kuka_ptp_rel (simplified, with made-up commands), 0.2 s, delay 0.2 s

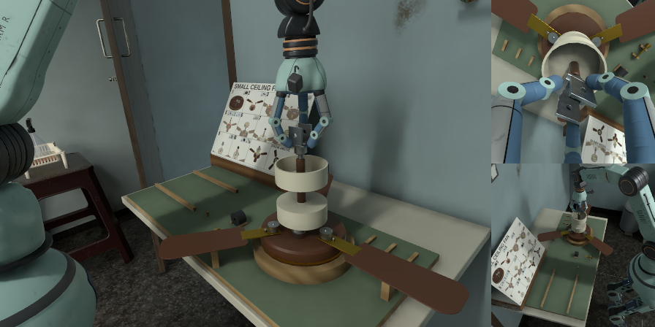R joints 42 21 88 7 65 -128, 380 -338 1029, -1 0 -100, 12 99 0, 33, tips 0 -22 146, 21 13 146, -23 13 146. Torso joints 239. Base. Camera -122 -612 1198, 72 60 -35, 61 -79 -8

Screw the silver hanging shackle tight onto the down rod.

PTP_REL {A1 -0.07, A2 0.15, A3 0.46, A4 0.02, A5 -0.61, A6 0.00}
GRIP(18.8)
